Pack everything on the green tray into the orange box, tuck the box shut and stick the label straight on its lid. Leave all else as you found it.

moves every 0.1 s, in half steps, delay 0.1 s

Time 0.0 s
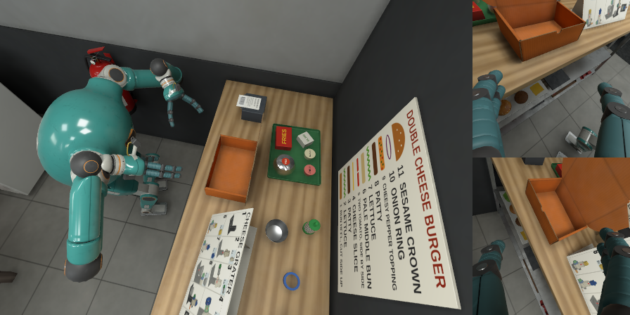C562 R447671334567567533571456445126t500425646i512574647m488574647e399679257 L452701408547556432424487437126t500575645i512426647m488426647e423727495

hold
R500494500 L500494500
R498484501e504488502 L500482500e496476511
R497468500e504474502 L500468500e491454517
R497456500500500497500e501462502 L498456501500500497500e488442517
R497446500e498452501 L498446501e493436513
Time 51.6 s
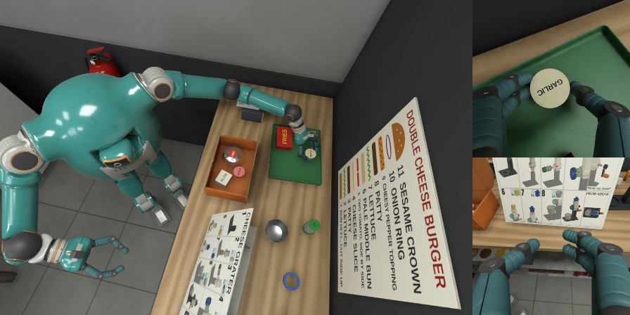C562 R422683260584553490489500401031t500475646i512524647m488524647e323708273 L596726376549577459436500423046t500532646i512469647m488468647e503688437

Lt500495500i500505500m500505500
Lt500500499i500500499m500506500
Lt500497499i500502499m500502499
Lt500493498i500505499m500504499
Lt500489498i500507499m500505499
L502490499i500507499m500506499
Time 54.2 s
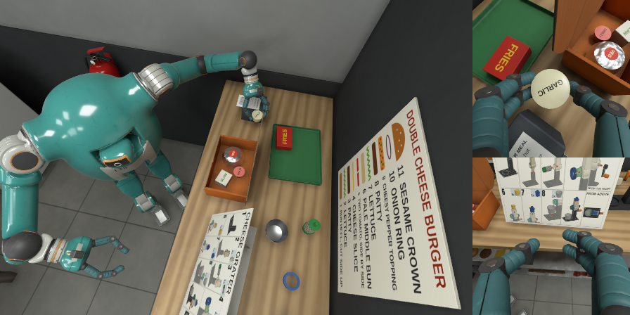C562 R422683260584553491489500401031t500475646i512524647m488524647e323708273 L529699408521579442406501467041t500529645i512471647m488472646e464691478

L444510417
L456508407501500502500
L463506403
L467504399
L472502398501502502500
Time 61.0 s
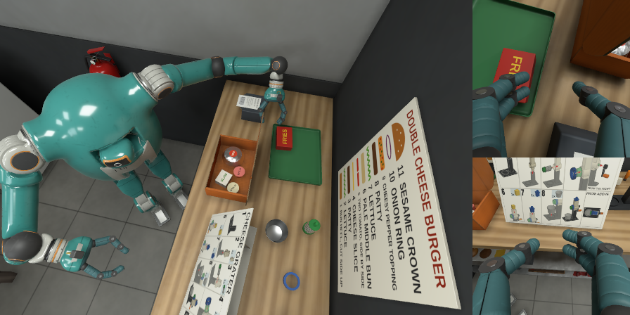C562 R422683260584553490489500401031t500475646i512524647m488524647e323708273 L552704407495579439400494500059t500539646i512462647m488462647e487681466

L576482507504512492500
L550484507502508493500
L525490503
hold
hold
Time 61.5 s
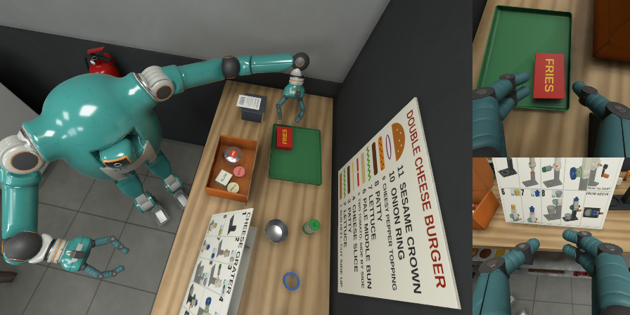C562 R422683260584553490489500401031t500475646i512524647m488524647e323708273 L569700409493581441401500511059t500539646i512462647m488462647e501670453

hold
L501512494t500509500i500492500m500492500
L500524490t500516500i500484500m500485500
L499536486
L499542483
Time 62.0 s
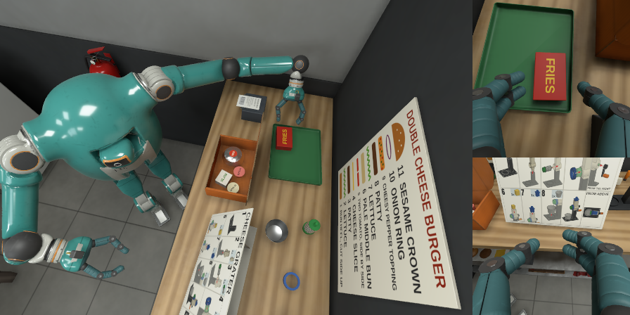C562 R422683260584553490489500401031t500475646i512524647m488524647e323708273 L569705407493581442401500511084t500551646i512450647m488451647e500673452

L498544481m500496500
L498544481502500499500
L498542484m500499500
L498538484
L499532486
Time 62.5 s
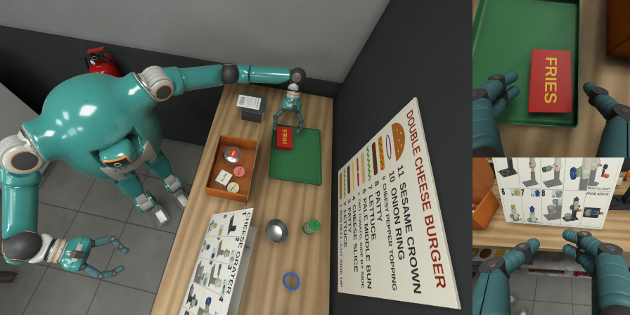C562 R422683260584553490489500401031t500475646i512524647m488524647e323708273 L568716403494581442401500511090t500554646i512447647m488447647e499679451

L500530487
L499528488
L497526490
L497522490
L498518491
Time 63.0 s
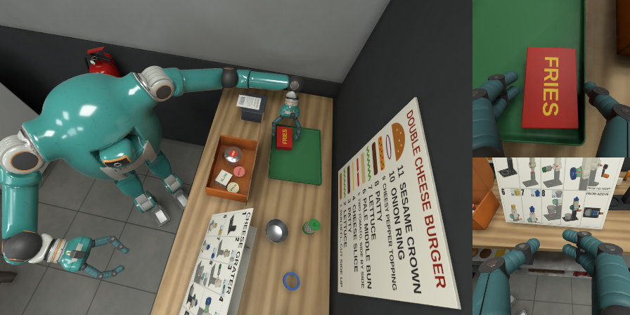C562 R422683260584553490489500401031t500475646i512524647m488524647e323708273 L568723400494581442401500511090t500554646i512447647m488447647e499682449

L501512494
L502504499
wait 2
Lt500495500i500504500m500504500
hold
Li500504500m500504500
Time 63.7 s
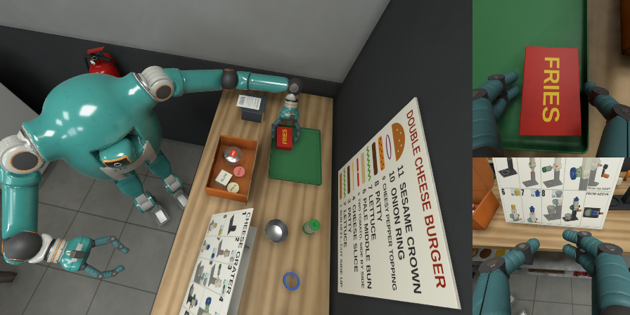C562 R422683260584553490489500401031t500475646i512524647m488524647e323708273 L568725399494581442401500511089t500554646i512447647m488447647e499684449

Lt500498500i500504500m500505500
Li500504500
Lt500498500i500505500m500505500
Lt500497500i500505500m500505500
Lt500497500i500505500m500505500
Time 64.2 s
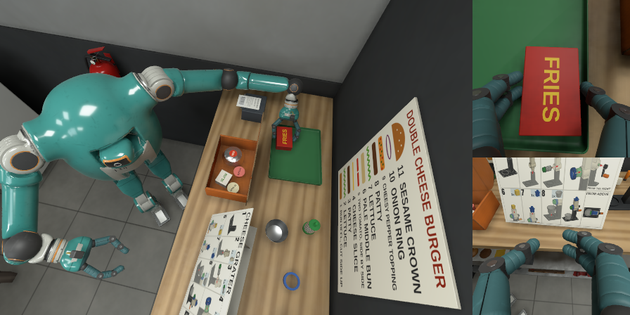C562 R422683260584553490489500401031t500475646i512524647m488524647e323708273 L568725399494581442401500511076t500548646i512455647m488455647e499684449

Lt500497500i500505500m500505500
Lt500497500i500505500m500505500
Lt500499500i500501500m500501500
Lt500495500i500503500m500503500
Lt500491499i500505499m500505499
Li500506499m500506499
L500488500t500490499i500508499m500508499
L500468500
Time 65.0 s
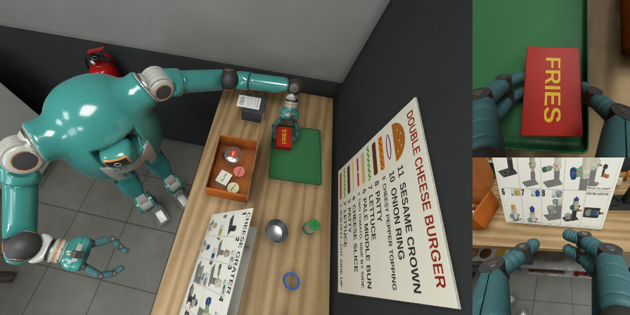C562 R422683260584553490489500401031t500475646i512524647m488524647e323708273 L568724399494581442401500511070t500546645i512458646m488458646e499683449

L491446507500504500500i500508500m500508500
L473430524500512500500
L455424537500518500500
L438428548498524501500
L426444552498522501500e463468564
